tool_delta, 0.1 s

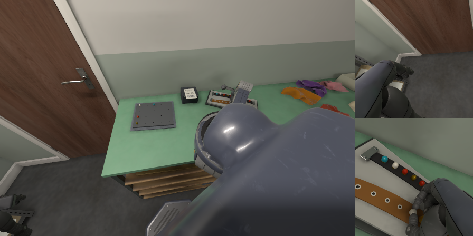R 392 572 664, 1 100 1, 37 -2 93, 2, tips 16 34 106, 19 57 107, 6 45 63, -10 43 56, -22 42 51. L -454 450 20, 0 100 0, 76 0 -65, 96, tips 15 12 123, 21 -106 124, 4 -106 125, -13 -107 122, -28 -104 102. Base. Head -50 48. Camera 599, 0 74 67, 100 0 0

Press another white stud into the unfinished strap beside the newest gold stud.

R500497522502500500498t503522487i504480487m500500500r500500500l500500500 L502500499500500500500 B500500500 E501500
